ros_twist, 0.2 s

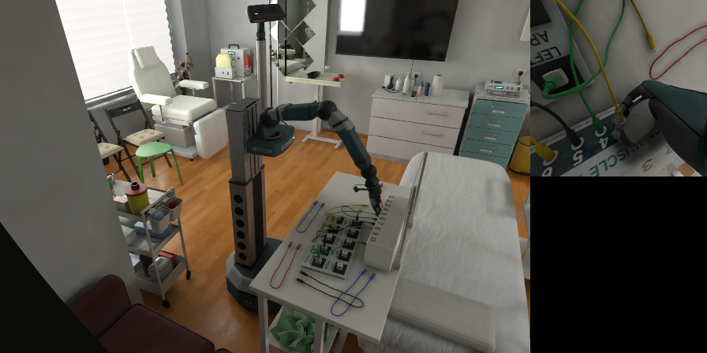R 707 -152 900, 50 -62 -61, 0 70 -71, 0, tips 20 38 104, 19 59 108, 7 45 63. Base. Camera 770 -1611 1915, -37 79 -49, 91 41 -3

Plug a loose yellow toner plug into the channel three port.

twist: {linear: {x: -0.032, y: 0.001, z: -0.015}, angular: {x: 0.01, y: 0.02, z: 0.01}}
gripper: {position: 0.000}
thumb: {thumb_x: -0.002, thumb_y: -0.028, thumb_z: 0.022}
index: {index_x: -0.005, index_y: 0.024, index_z: 0.019}
middle: {middle_x: 0.000, middle_y: 0.000, middle_z: 0.000}
cmd_vel: {linear: {x: 0.000, y: 0.000}, angular: {z: 0.00}}
